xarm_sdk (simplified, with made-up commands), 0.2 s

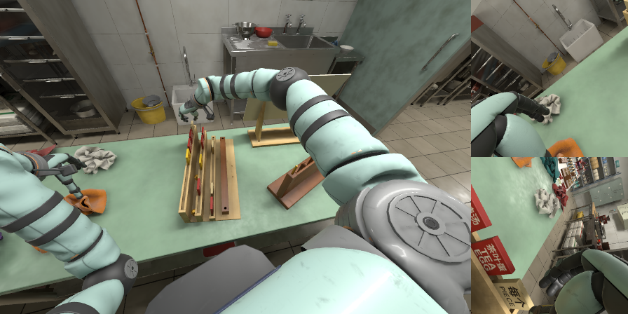R 698 -155 171, 37 -17 -91, 41 91 0, 22, tips 13 22 105, 20 57 105, 6 57 105. L 484 200 238, 0 0 -100, -100 0 0, 81, tips 13 10 103, 18 -89 104, 3 -90 105. Base. Head -29 46. Camera 110 -40 605, 55 -33 -77, -48 -88 4
right.set_servo_cartesian([697.7, -154.7, 171.4, 180.0, 24.2, 155.8])
right.set_gripper_position(235)
right.move_thumb(12.6, 21.9, 104.6)
right.move_index(19.7, 57.0, 105.4)
right.move_middle(5.5, 56.5, 105.1)
left.set_servo_cartesian([484.4, 199.6, 238.1, 179.8, 0.1, -90.0])
left.set_gripper_position(850)
left.move_thumb(12.7, 10.3, 103.3)
left.move_index(17.8, -89.0, 104.3)
left.move_middle(3.4, -89.5, 105.2)
base.move(0.0, 0.0, 0.0)
head.move(-28.6, 45.8)

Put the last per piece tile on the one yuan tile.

right.set_servo_cartesian([697.6, -154.4, 169.7, 180.0, 24.5, 155.7])
right.set_gripper_position(239)
right.move_thumb(12.6, 21.7, 104.6)
left.set_servo_cartesian([484.2, 199.8, 238.1, 179.8, 0.1, -90.0])
base.move(0.2, 0.2, 0.0)
